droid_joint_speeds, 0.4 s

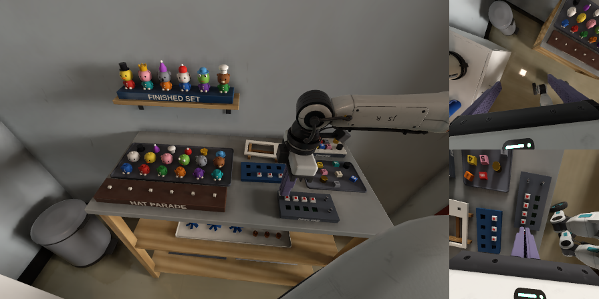R joints 97 80 -106 126 -94 82 -11, 346 -345 69, 1 0 -100, -84 55 -1, 3. L joints 128 42 -114 76 -64 100 -150, 508 302 312, 0 0 -100, 0 -100 0, 128. Torso joints 322. Base. Head -29 42. Camera 143 -40 518, 65 -36 -67, -48 -88 0

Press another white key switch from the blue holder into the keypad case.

[-0.12, 0.23, -0.06, 0.21, -0.16, -0.10, 0.02, 1.00, 0.00, 0.00, 0.00, 0.00, 0.00, 0.00, 0.00, 0.00, 0.000, 0.000, 0.000, 0.000, 0.00, 0.00]
